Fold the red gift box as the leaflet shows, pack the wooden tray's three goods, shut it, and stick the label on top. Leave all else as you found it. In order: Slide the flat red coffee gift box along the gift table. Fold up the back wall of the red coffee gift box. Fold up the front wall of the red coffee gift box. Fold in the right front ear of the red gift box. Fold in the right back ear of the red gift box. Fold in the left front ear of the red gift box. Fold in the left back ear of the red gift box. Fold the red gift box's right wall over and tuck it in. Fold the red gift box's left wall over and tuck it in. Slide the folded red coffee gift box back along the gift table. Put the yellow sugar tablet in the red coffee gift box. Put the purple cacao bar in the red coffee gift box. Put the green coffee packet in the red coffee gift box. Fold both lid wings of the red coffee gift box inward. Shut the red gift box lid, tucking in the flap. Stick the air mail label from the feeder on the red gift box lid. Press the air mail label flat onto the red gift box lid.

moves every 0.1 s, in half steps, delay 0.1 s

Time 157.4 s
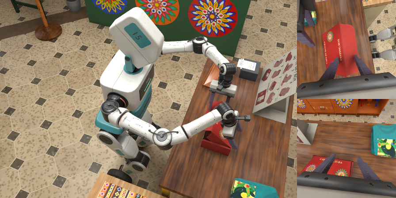C552 R613814431541591500463517409090e515772408 L591810473492597477408501539064e574765557

R542572550504490494500
R519562520
R503554503
R497546503
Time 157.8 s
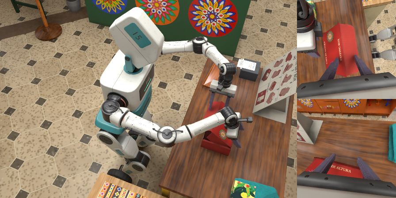C552 R620828439544590506469521407090e520780416 L591810473492597477408501539064e574765557

R492532506
R485520506
R487508505
hold
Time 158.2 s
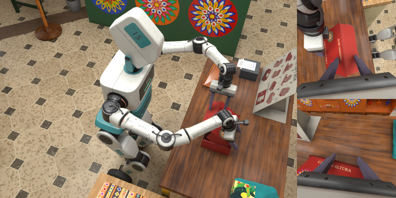C552 R618834440544590505469521407090e518784413 L591810473492597477408501539064e574765557

hold
L504510498491500478493e502496536
L507518497482502457486
L508516499478502451500
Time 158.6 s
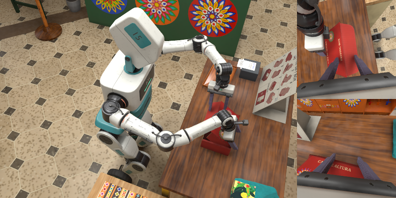C552 R618834441544590505469521407090e518784413 L591812473503596473409514539064e574765560

L509514496477500449479
L507514497479500448500
L507514497479502450497
L504520498480502456500
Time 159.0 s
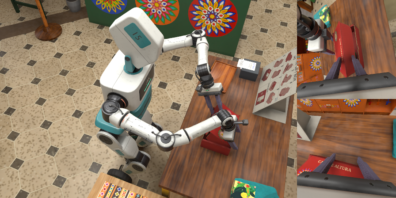C552 R618834441544590505469521407090e518784413 L593814472539582457423554534041e574767574

L496528502484500466500
L493532503490500476500
R500502500 L493532503495500487500
L496522502498500494500
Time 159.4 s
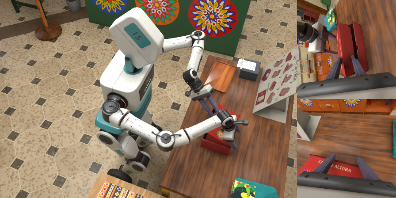C552 R618834441544590505469521407090e518784413 L591820473556565449439574527041e574773579

L500510500
hold
hold
L499508503510500520500
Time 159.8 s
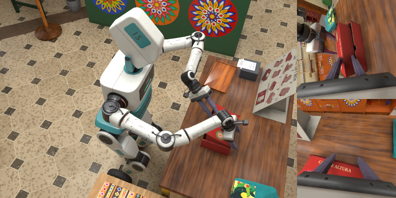C552 R618834441544590505469521407090e518784413 L591821473557564448440575526041e574775580

L493510505518500538506
L493506505520500544500
L493504505519500542510
L493506503514500533500
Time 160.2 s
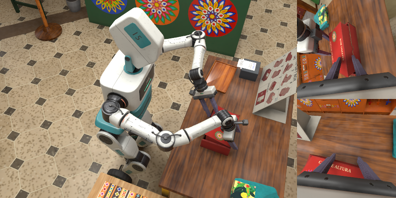C552 R618834441544590505469521407090e518784413 L589823474538582457423554534051e574771578

L491510504509500522500
L491522504504500509500
L493530503500500500500
L494534502501500502500
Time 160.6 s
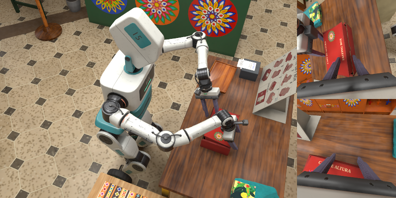C552 R618835441544590505469521407090e518784413 L588826475527588461417541537051e574771575

L496534502503500507500
L500522500503500507500
L500508500
hold
